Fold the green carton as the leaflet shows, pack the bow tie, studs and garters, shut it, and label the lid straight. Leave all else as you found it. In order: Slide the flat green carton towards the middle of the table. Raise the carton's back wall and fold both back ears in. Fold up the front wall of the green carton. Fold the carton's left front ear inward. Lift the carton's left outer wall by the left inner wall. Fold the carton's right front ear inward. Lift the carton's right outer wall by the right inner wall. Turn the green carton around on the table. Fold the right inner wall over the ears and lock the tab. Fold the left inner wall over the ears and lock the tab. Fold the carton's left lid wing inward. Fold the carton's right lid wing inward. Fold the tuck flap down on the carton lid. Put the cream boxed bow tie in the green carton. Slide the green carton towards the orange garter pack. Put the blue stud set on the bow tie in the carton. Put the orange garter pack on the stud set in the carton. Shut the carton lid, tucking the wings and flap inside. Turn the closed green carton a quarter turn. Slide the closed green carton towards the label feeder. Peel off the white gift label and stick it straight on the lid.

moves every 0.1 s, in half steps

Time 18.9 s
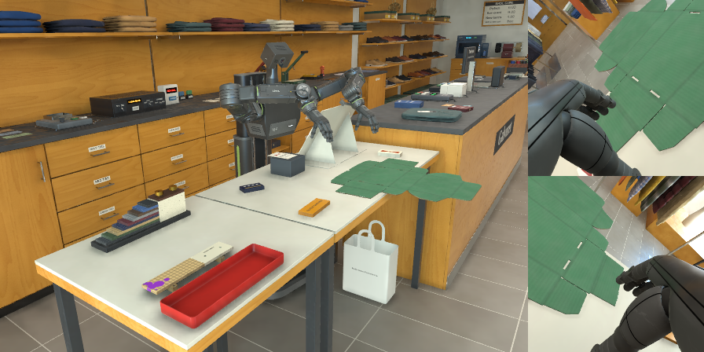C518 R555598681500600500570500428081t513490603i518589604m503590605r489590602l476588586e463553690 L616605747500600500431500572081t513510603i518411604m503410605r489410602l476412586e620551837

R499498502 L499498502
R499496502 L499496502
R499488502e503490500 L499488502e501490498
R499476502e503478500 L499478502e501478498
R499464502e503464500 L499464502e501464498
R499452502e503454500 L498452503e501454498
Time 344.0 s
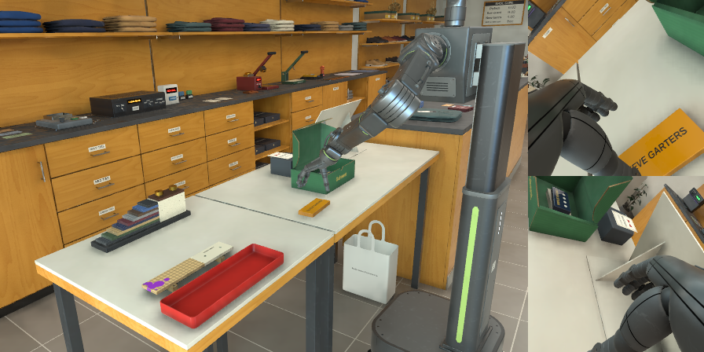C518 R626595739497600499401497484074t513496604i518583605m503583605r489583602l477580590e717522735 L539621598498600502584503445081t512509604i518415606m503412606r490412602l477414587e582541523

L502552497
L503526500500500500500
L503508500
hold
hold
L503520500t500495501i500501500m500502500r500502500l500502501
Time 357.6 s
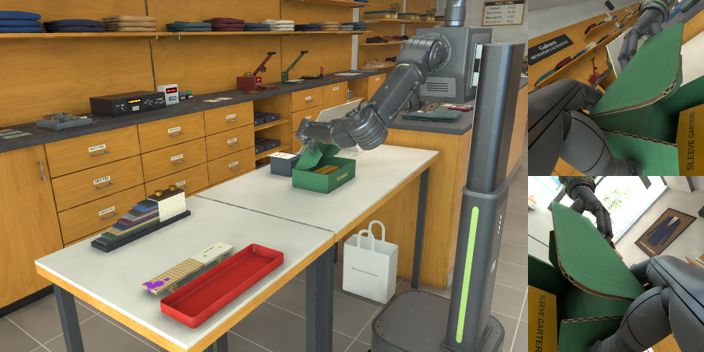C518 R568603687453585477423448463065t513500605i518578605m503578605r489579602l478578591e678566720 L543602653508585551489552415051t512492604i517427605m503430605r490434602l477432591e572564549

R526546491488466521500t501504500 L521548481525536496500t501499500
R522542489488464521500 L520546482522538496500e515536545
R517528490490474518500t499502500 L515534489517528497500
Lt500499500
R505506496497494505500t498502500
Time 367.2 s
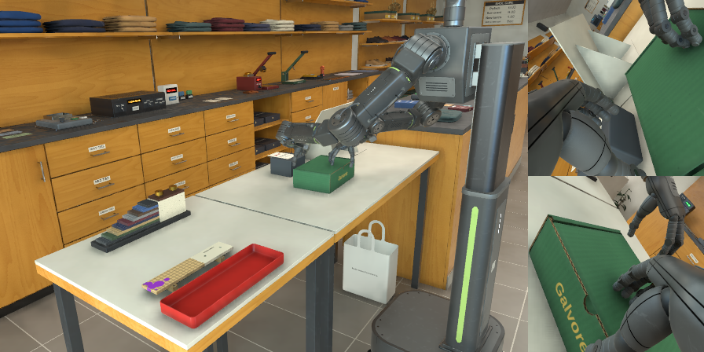C518 R575622665486599500401486501064t513501605i517578606m503577605r489572602l477574592e671579701 L532615667497594534453529416065t512499605i517422605m503422605r489422602l477421590e563566578

Rm500494500 L552464405477464481500
L553466403475464480500
L559472409475464483500
Rm501495501 L569480419476464486500
L583492434481464489500
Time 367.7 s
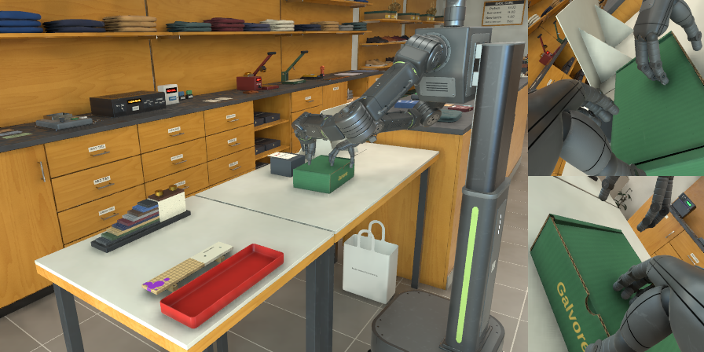C518 R575622665486599500401486501063t513501605i517578606m503576605r489572602l477574592e670579701 L543610648501598518479517404065t512499605i517422605m503422605r489422602l477421590e564558554

L598504447483464493500
L609512457486466495500
L616516464487466498500
L616518467488466499500
L615518468487466501500
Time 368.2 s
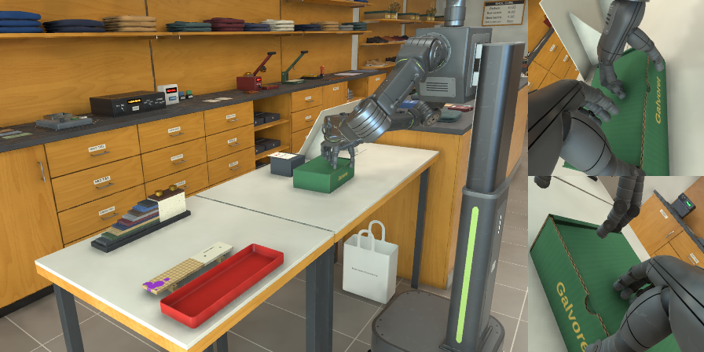C518 R575622665486599500401486501063t513501605i517578606m503576605r489572602l477574592e670579701 L564613640500600508502508400065t512499605i517422605m503422605r489422602l477421590e570555542

L594514473490470500500
Rm501495500 L560506484
hold
hold
hold
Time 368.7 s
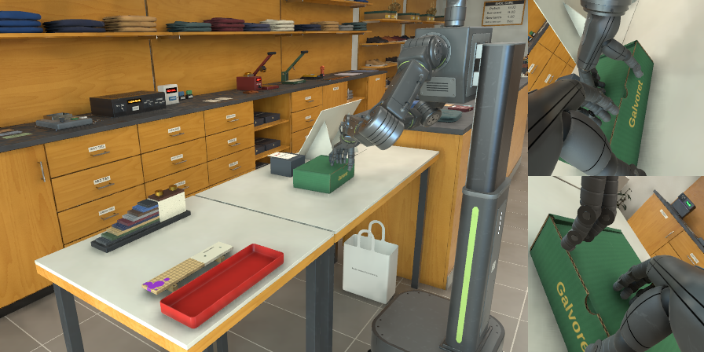C518 R575622665486599500401486501063t513501605i517578606m503575605r489572602l477574592e670579701 L574614637499600504513504401065t512499605i517422605m503422605r489422602l477421590e578560538

hold
R503480500t499502500i501499500m500495500r500497500l500497500 L506502499496512499500i500503500m500503500r500502500l500502501
R500460503t499504500i501497500m500494500r500495500l500495500 L510504500493524500500t500497500i500505500m500505500r500504500l500504502
R488450516498506499500m500495500 L513506502490534500500i500505500m500505500r500504500
R473456535500512497500t500504500i500497500m500495500r500495500l499496500 L513506502490538500500i500505500m500505500r500504500l500504501
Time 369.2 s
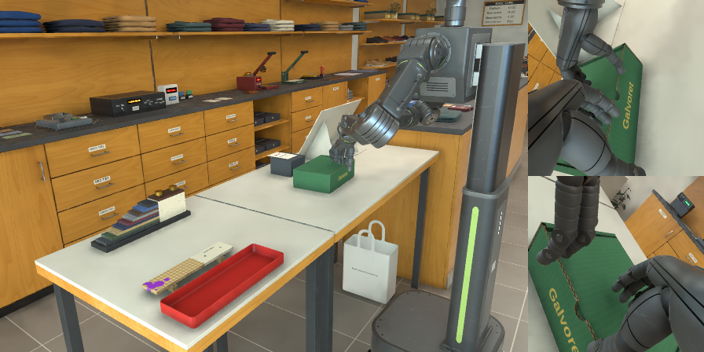C518 R574617667486599500401486503055t512504605i518576606m504569605r489567602l477569592e670578702 L575615637500600501501501400058t513497605i517427605m503426605r490425602l477424591e575559540

R456474555499520494500t500503500i500497500m500495500r500495500l499496500 L512504501493528500500t500497499i500505500m500505500r500505500l500506500
R442486569499526492500t500504500m500495500r500495500l500496500e449480503 L507502500i500505500m500505500
R435494579499530492500t500504500i500497500m500495500r500495500l500495500e441478500 Lt500497500i500505500m500505500r500505500l500504500
R432498582499532492500t500504500i500497500m500495500r500495500l500495500e438476498 L503498500500502500500t500495500i500505500m500505500r500505500l500505500
R431498584499532492500t500504500i500497500m500495500r500495500l500495500 Lt500494500i500505500m500505500r500505500l500506500
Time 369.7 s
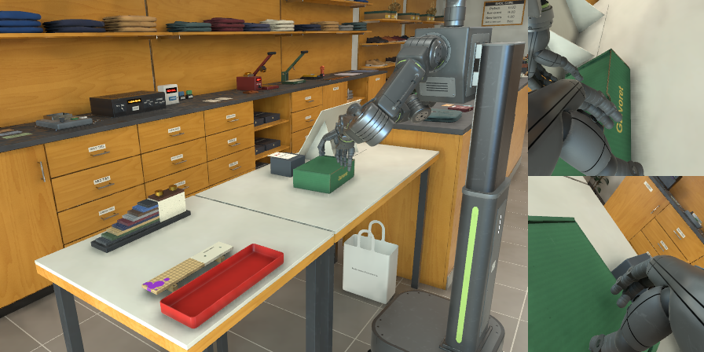C518 R562615680492600501402492520044t513510605i518571606m504562605r489560602l477562592e660574703 L576616637500600498491498400046t513492604i517434605m503434605r490432602l477433592e573558542

R431498584497532493500t500504500i500497500m500495500r500495500l500495500 Li500505500m500505500r500505500
R431498584497532493500t500505500i500497500m500495500r500495500l500495500 Lt500495500i500505500m500505500r500505500l500505500
R431500584497534493500t500505500i500496500m500495500r500495500l500495500 Lt500495500i500505500m500505500r500505500l500505500
R431500584499534492500t500505500i500496500m500495500r500495500l500495500 Lt500495500i500505500m500505500r500506500l500505500
R436500580499532492500t500506500i500495500m500495500r500494500l500495500 Lt500495500i500505500m500505500r500506500l500505500
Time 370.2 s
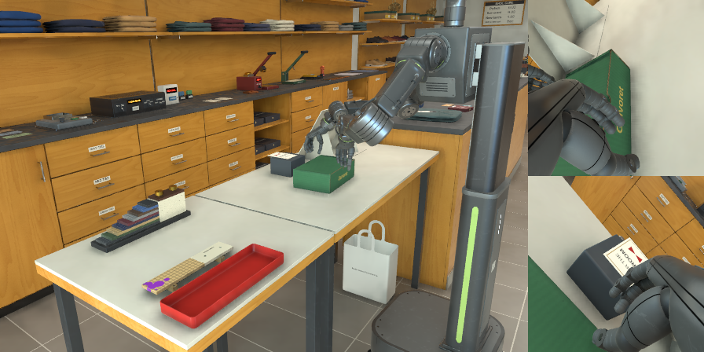C518 R549616695498600500408498540033t513516605i518567606m504555605r489553602l477555592e647568700 L576615637500600498491498400032t513486604i517441605m503441605r490439602l477440592e572558541

R454498558t500506500i500494500m500495500r500494500l500495500 Lt500496500i500505500m500505500r500506500l500505500
Rt500506500i500494500m500495500r500494500l500495500 Lt500496500i500505500m500505500r500506500l500505500
Rt500506500i500493500m500495500r500494500l500495500 Lt500495500i500505500m500505500r500506500l500505500
R501498506502502501500t500506500i500493500m500495500r500495500l500494500 Lt500495500i500505500m500505500r500506500l500505500
Rt500506500i500493500m500495500l500494500 Lt500495500i500505500m500505500r500506500l500505500
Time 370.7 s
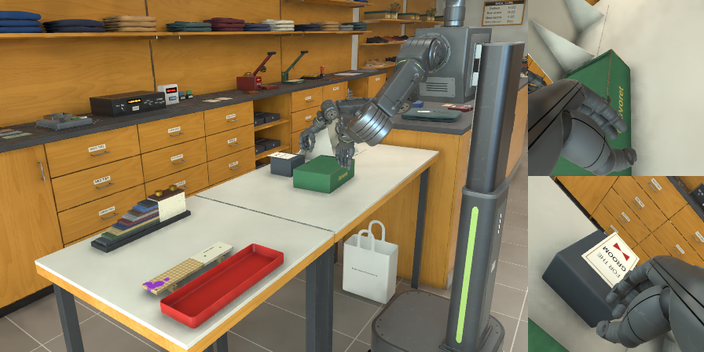C518 R543616703500600500412500548014t513525605i518556606m504547605r489543603l477547592e639564698 L576615637500600498491498400017t513478604i517449605m503449605r490449603l477448592e572558541

R502500501t500506500i500493500m500495500 L502502501t500495500i500505500m500505500r500506500l500505500
R503512500t500506500i500493500m500496500 L502514501t500495500i500505500m500505500r500506500l500505500
R504528498t500506500i500493500 L502528501t500495500i500506500m500505500r500506500l500505500
R507540497t500506500i500493500 L502540501t500495500i500506500m500505500l500504500
R507544497t500506500i500493500 L502544501t500495500m500504500
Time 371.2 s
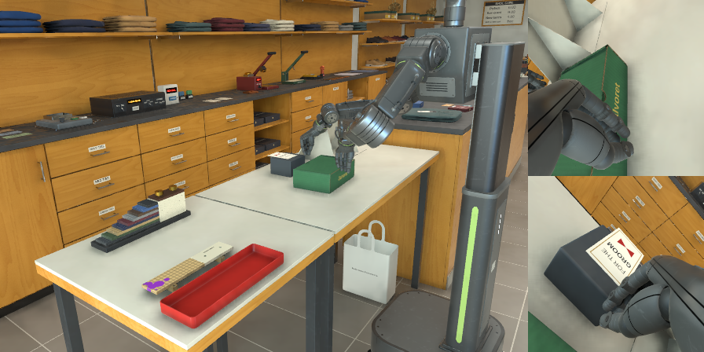C518 R543620703500600500412500548000t513533605i518547606m504542605r489543602l477543592e639564696 L575620637500600498491498400003t513471604i517456606m503456606r490457603l477455592e573559542

R507546497t500505498i500496498m500499499e491496491 L502546501t500495500
R507544497t500509497i500494498m500498499e488490496 L502544501t500495500
R506530499t500507497e490490500 L502532501t500495500
R504516501t500505499i500497499 Lm500501500
Lt500494498i500504499m500502499
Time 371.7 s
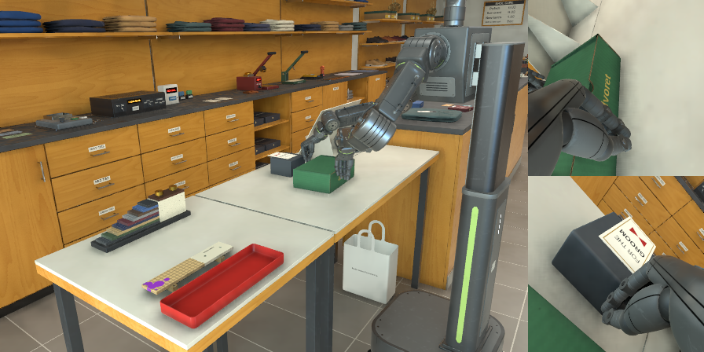C518 R544627702500600500413500548000t512536604i518544606m503542605r489543602l477543592e638564695 L575627637500600498491498400000t513466605i517457606m503458606r490458603l477456592e575562544

Ri499497499 Lt501491497i500506498m500503499
Lt500495498i500504499m500501499
Rt500504499
Rt500503499m500499500 Lt500497499
Ri500497499 Lt501496499
hold
hold
hold
Rm500499499
hold
hold
hold
Lt500496498i500502499
hold
hold
hold
hold
hold
hold
Lt501496499
hold
Li500499500
hold
hold
hold
hold
hold
hold
hold
hold
hold
hold
hold
Lt500496498
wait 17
R507498497 L498498503
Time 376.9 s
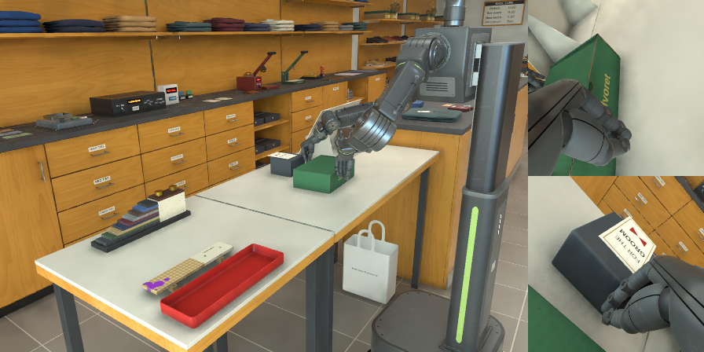C518 R544627702500600500413500548000t512536605i518544606m503542605r489543602l477543592e638564695 L575627637500600498491498400000t512467604i518460605m503459605r490458603l477456592e575562544

R511498495 L494498505
R513498492 L490498508
R516498492 L488498506
R521498495500496500500 L484498501
R528500495500492500500 L483500493500496500500
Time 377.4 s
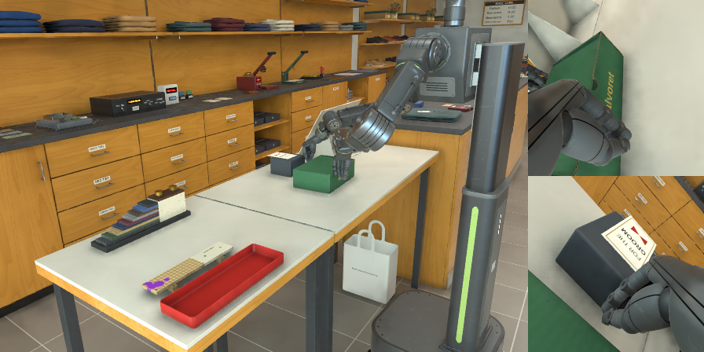C518 R546627701500600500412500548000t512536605i518544606m503542605r489543602l477543592e640565696 L573627638500600498491498400000t512467604i518460605m503459605r490458603l477456592e574562545

R538500495500484500500 L474500484500492500500
R547500492500476500500 L467500477500490500500
R554498489500472500500 L462498474500488500500
R560500484500470500500 L458498476499488502500l499500500
R563498480500470500500 L457498477499486502500
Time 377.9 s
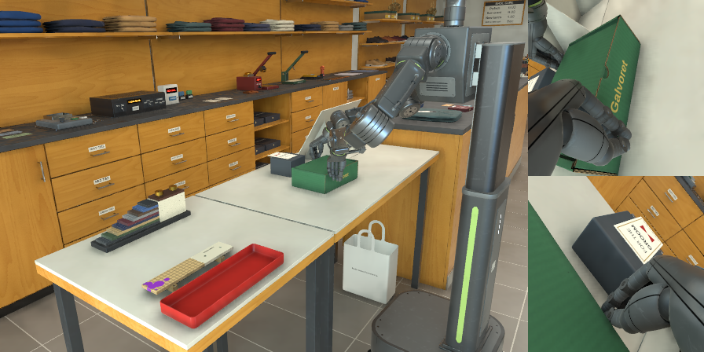C518 R553627700500600500407500537000t512537605i518544606m503542605r489543602l477543592e650568703 L567627635500600498497498400000t512467604i518459605m503459605r490458603l478456592e573558542

R562500478498470499500t501503499 L455498481500486500500
R560500474498470499500 L454500482500486500500
R559500468498470499500 L452500485500486500500
R557500464500470500500e545498529 L453498491500486500500r500499500
R555498460500470500500 L451498493500486500500
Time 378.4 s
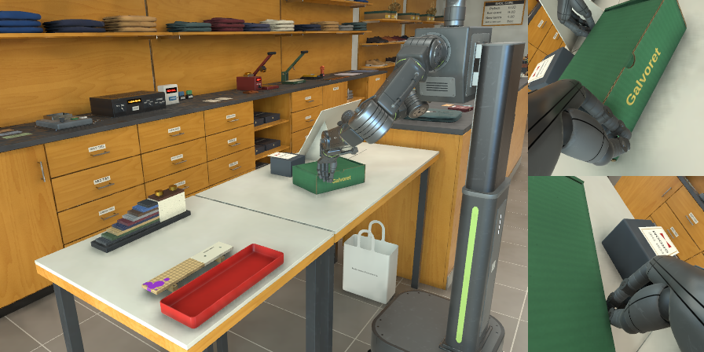C518 R566627694500600500401500515000t512537605i518544606m503542605r489543602l477543592e661570709 L557627631500600498507498400000t512467604i518459605m503459605r490459602l477456592e571555541

R552498458500468500500 L452498498500486500500
R551498455498470499500 L451500500499488502500
R547500455500470500500 L453498501499488502500t501496499
R543500457500470500500 L452498498499488502500
R539500459500470500500t501505498i499496498m500498499 L452498498500486500500
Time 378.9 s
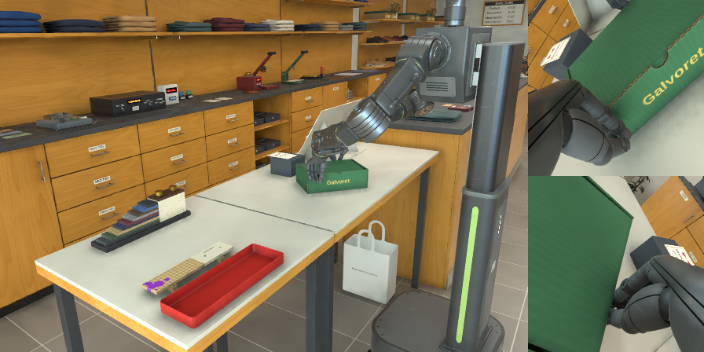C518 R575627686500600501400500494000t512536605i518544606m503542605r489543602l477543592e667569713 L547627630500600498516498401000t512467604i518459605m503460604r490458602l477456592e570555542

R537500458498470499500t501506498 L454500499500486500500i500501499
R535500456498470499500t501507497i499495498 L453500501500486500500
R534498455498468499500t501509497i500494498m500498499 L453498504500486500500
R531500453500468500500i500494498 L454498507500486500500
R527498451500470500500 L453498511499486502500
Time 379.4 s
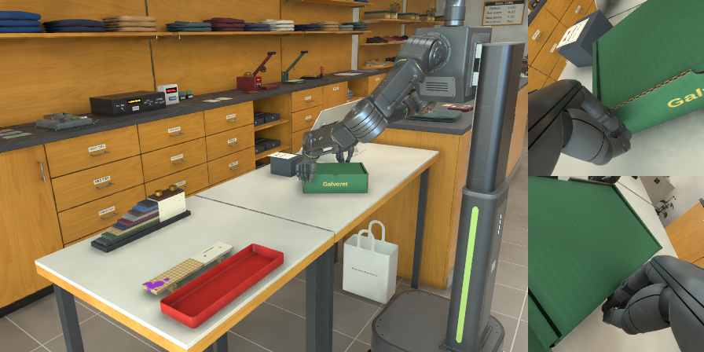C518 R581627677500600500404500473000t512538604i518544606m503542605r489543602l477543592e670568715 L537627631501600498525498403000t512467604i518460605m503460604r490458602l477456592e569556545

R524500448500470500500 L454498514499486502500
R521498446500470500500t501503499i499497499m501499500 L455498519500486503500
R517498444500470500500 L455498522502486501500i500499500
R514498442500470500500 L456498525502488501500
R511500439500470500500t501503499i500497499 L459498527500488500500
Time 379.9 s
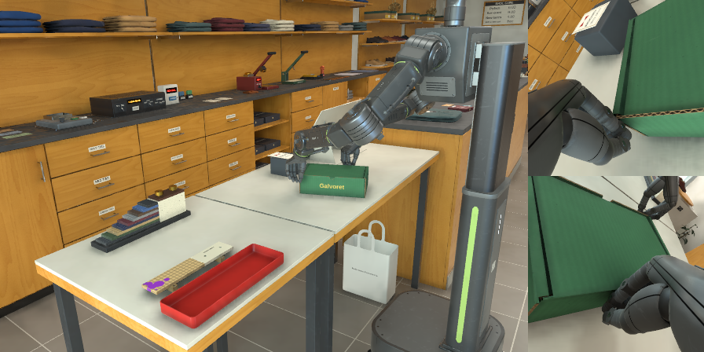C518 R585627667500600501411500454000t512536604i517544606m504542606r489543602l477543592e668568715 L528627634501600499534498406000t512467604i518460605m503459605r490458602l477456592e567559550

R505498437498470499500 L461498531499488502500
R499498438500470500500 L463498535499486502500
R495498438500470500500e452492488 L465498539499486502500t500496499
R492500438500470500500i500498499 L467498540500486500500
R487500439499468502500 L470496543500486500500
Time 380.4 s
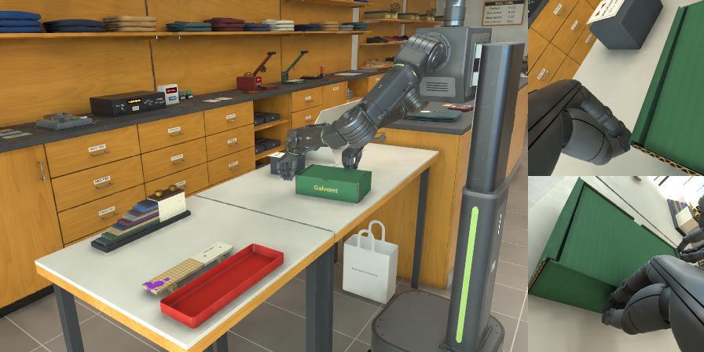C518 R585627654500600501422500437000t513536605i518544606m504541605r489543602l477543592e661567713 L520627641501600498542498409000t512467604i518460605m503459605r490458602l477456592e566563559

R484500442500468500500 L473498545502486501500
R484498447500470500500 L477498547502486501500
R484498450500470500500t500504498i500497499 L479498547500486503500
R485498452500470500500 L484498547499486502500
R482498456500470500500 L489496551499486502500
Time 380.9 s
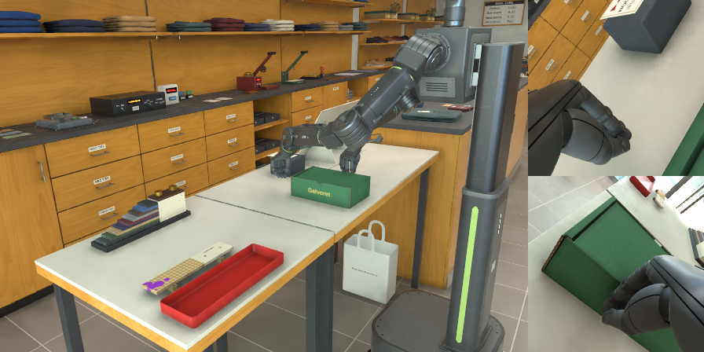C518 R581627644500600500437500422000t513536604i518544605m504541605r489543602l477543592e651565708 L515627650501600498551498414000t511467604i518460605m503459605r490458602l477456592e565566569

R479498456500470500500 L490496552500488500500
R476498458500470500500 L492498550500488500500
R474500457500470500500 L490498549502486501500t501497499
R472500460500470500500 L490498549500486503500
R470498462500470500500 L493496549500486503500
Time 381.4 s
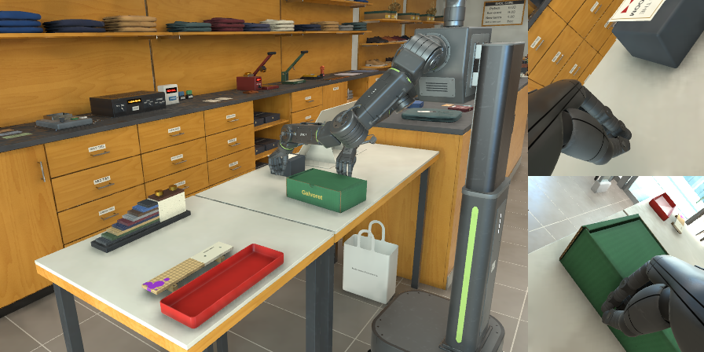C518 R577627636500600500453500412000t513536604i518544605m504541605r490542602l477543592e641563701 L513627659501600499557498418000t512467604i518460605m503459605r490458602l477456592e565568580

R473498469500474500500 L495498543500488500500
R480498476499480502500r500501500 L496498534500492500500
R498498486500488500500t500505499i499497499e494508477 L491498520
R512496494e510512492 L484494508
R520484499 L483480500
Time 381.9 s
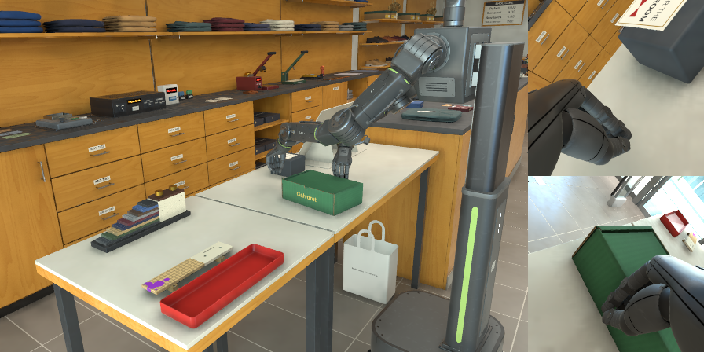C518 R573627631500600500466500406000t512537604i518544606m504542605r490541602l477543592e637563695 L510627666501600499562498422000t512467604i518460605m503459605r490458602l477456592e564568587

R520468502 L487466498
R517450504t500504498 L490448498
R512438504t500503499 L494438498
R510432502 L494432498
R509434501 L496434499
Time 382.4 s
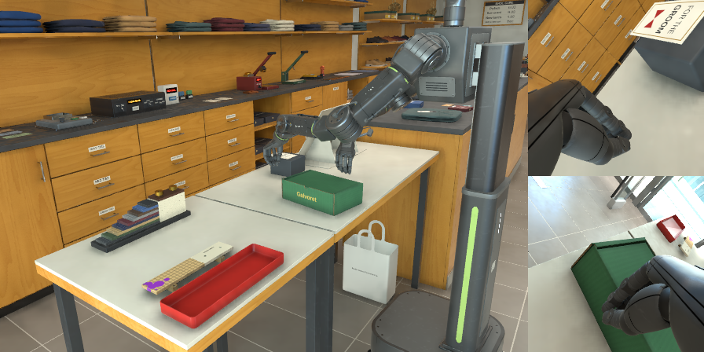C518 R575618632500600500467500406000t512536604i518544606m504542606r490542602l477543592e638561699 L507618666501600499562498422000t512467604i518460605m503459605r490458602l477456592e562565586

R509452501 L498450499
R507472500
R504488501 L503486500
hold
hold
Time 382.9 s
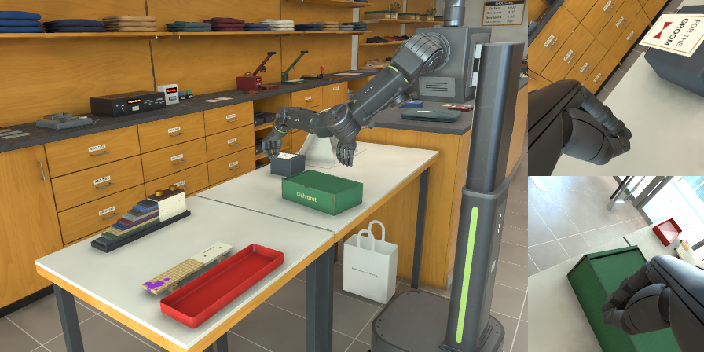C518 R576612632500600500467500406000t512536604i518544606m504542606r490542602l477543592e638559702 L507612666501600499562498422000t512467604i518459605m503459605r490458602l477456592e560564585

hold
R505472503499500502500t500502499i500499500m500501500r500502501l499502500 L527498472t500501500i501495501m500496501r499496501l499496501
R510444514498502503500t500492501i500508501m499510501r499509501l499508501 L552498444502502501500t500518503i502479504m499478505r499484504l496483503
R521424539493510507500t500481500i500514500m500516500r500518501l499516501 L572498419502504501500t500538501i503459501m500464503r499465503l497467499
R536418567489516509500t500478500i500517500m500518500r500520500l500518500 L579498409502506501500t501542498i501457499m500458499r499462500l499463494
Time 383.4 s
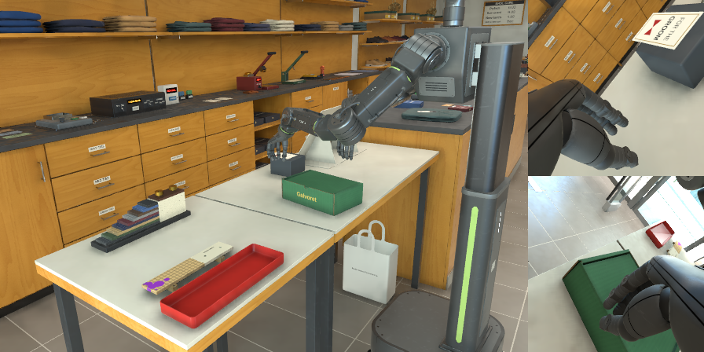C518 R577604635498600498464498407014t512526605i518553606m503553606r489554603l476554593e639557705 L513612658500600500562499421044t512490607i520434609m503434609r488435607l473433594e562565575

R546420591484522513500i500515499m500514499 L583498407502508501500i498471496r501472498l503473492
R553422606482526515500m500509500r500508499l501508499 L582498408t501514497i498483496m501483497
R554424611482528515500m500505500l501505499e615476593 L583498409500508500500r501491497l502494497
R554424611482528515500 L582498408502506501500t500501500i499495498
R554424611481528516500 L583498407502508501500
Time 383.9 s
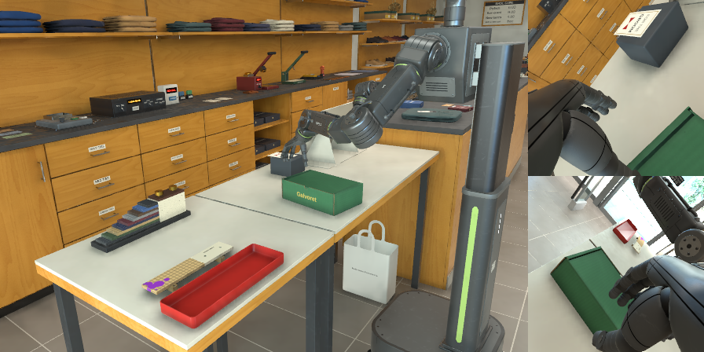C518 R585590653488599489451484414038t512514604i518565605m503564606r489565602l477566592e659554724 L527611642499600500558501419081t513511603i518412605m504410606r489411603l476412586e568562552

R554424611480528515500 L581498405
R555424612480528515500 L581498405500506500500
R555426612480528515500 L580500407500506500500
R555426612481528516500 L576504416501506498500
R557426611481528516500 L565514428501506498500
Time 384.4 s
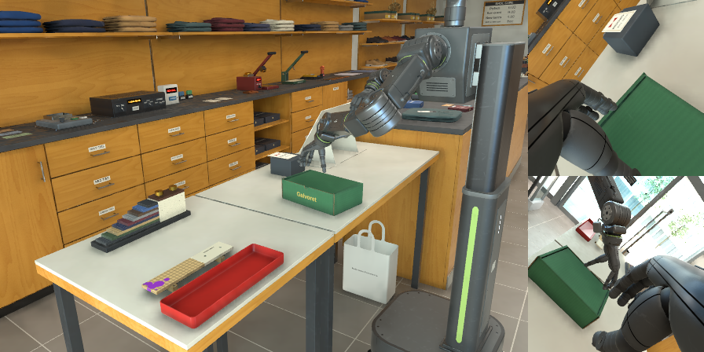C518 R596574676473594479437466430039t512513604i518565605m503565606r489565602l477567591e685546734 L544612622498600502555503417081t513511603i517414605m504410606r489410602l476412586e574549533

R555426610482528515500 L546532452
R554424611481528516500 L527546472500504500500
R554426611481528516500 L512540489
R554426611481528516500
R554426611481528516500
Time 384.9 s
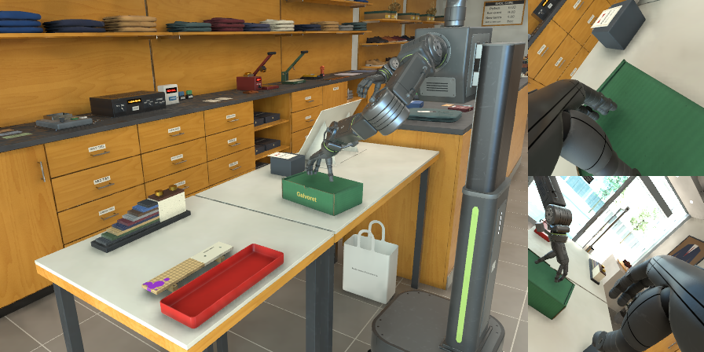C518 R606559698459587473430451448039t512514604i518565605m503565606r489565602l477567591e710535735 L548618617499600502553503415081t513511603i517414605m504410606r489410602l476412586e578547529

R551428604482528515500 L502502497
R536446577488520511500
R522468545
hold
R501496506499502502500 L500500500
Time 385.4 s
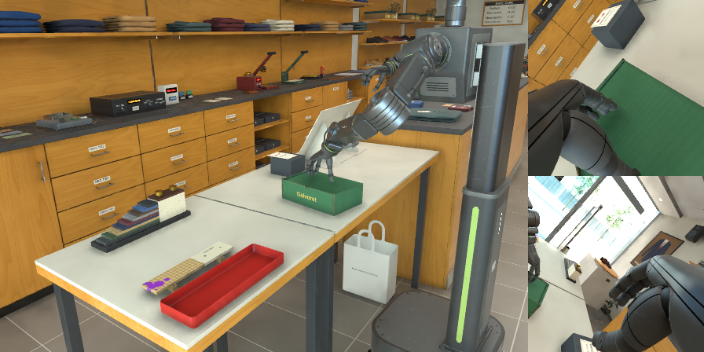C518 R611550710451583472428444459039t512514604i518565605m503565606r489565602l477567591e722527732 L548618617499600502553503415081t513511603i517414605m504410606r489410602l476412586e578547529

hold
hold
R504500498 L503506500
L501512498
L501518498
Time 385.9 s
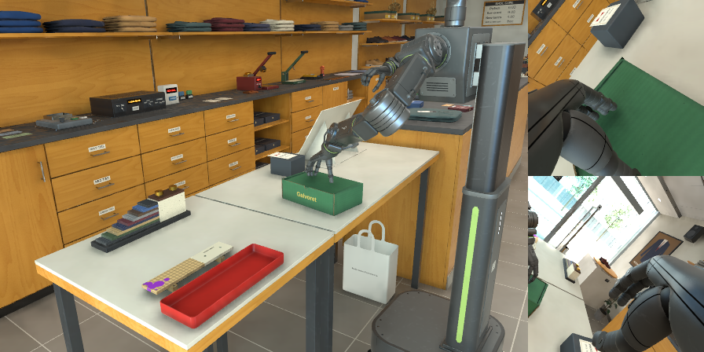C518 R611551710451583472428444459039t512514604i518565605m503565606r489565602l477567591e722527732 L548620617499600502553503415081t513511603i517414605m504410606r489410602l476412586e578548529

L501518498
L501514498
L500508500
L496506512500508500500
L493504527498516499500m499500500
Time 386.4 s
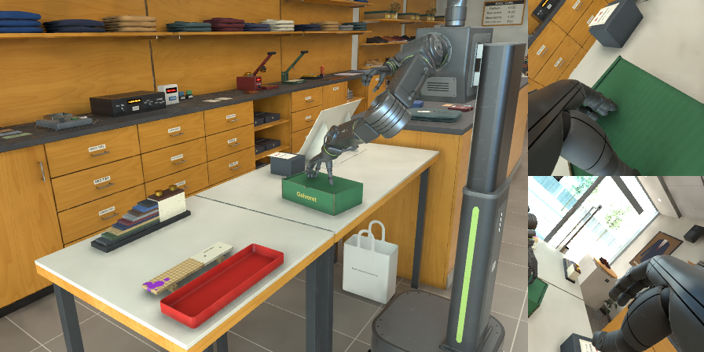C518 R612550710451583472428444459039t512514604i518565605m503565606r489565602l477567591e722527732 L548621618498600503552503415081t512512603i517414605m503411605r489410602l476412586e579550529

L490504542498522499500
L488506548498526499500t500498501
L488506548498528499500m501498500
L490506549498528499500i501496499
L490506549498528499500t501497501i501495498m502496501
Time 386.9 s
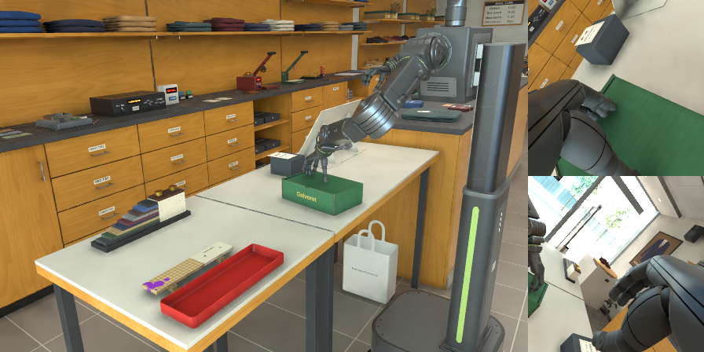C518 R612551710451583473428444459039t512514604i518565605m503565606r489565602l477567591e722527732 L546621626498600503538503408081t512512603i517414605m502413605r489410602l476412586e573552536

L490506549498528499500i501495498m502495501
L490506549498528499500i500497499m502494501
L490506549498528499500i500498500m502493501
L489508551497528498500m502493500
L489508551497528498500m502494500
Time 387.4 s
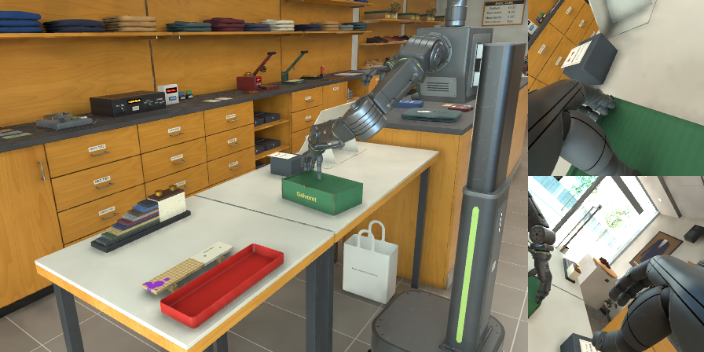C518 R612551710451583473428444459039t512514604i518565605m503565606r489565602l477567591e722527732 L544621637499600503519504402081t514510603i518411604m504409605r489410602l476412586e567554544

L489506551497528498500
L490506549498528499500t499499500
L490506549498528499500m501497500
L489506546498526499500m500498500
L493506534498520499500t498500500
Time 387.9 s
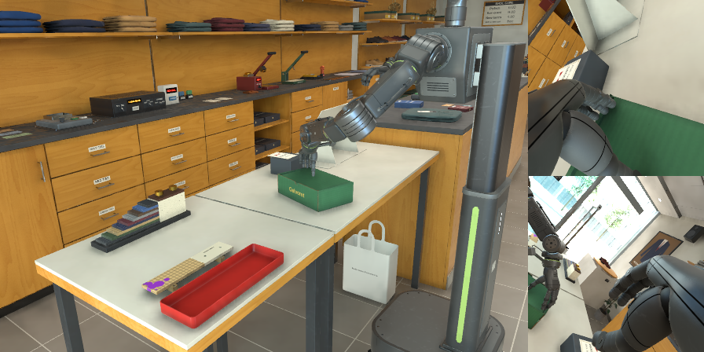C518 R612551710451583473428444459039t512514604i518565605m503565606r489565602l477567591e722527732 L541621646499600503501503400081t514510603i518411604m504409605r489410602l476412586e563557554

hold
Lm500498500
R501498498 L502506501t498499500
hold
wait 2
R500500500
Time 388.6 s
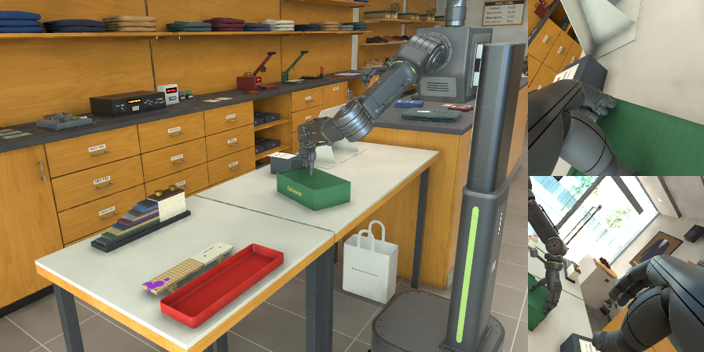C518 R611550710451583472428444459039t512514604i518565605m503565606r489565602l477567591e722527732 L541621648500600503498503400081t512511603i518411604m503411605r489410602l476412586e562558556

R498500499 Lt499498500
hold
Lt499497500
hold
Lt500497500
Lt500496501
hold
Lt501497501
hold
hold
Lt501498500
Lm500496499
Lt502498500
Lt502497501
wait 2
Lm500496500
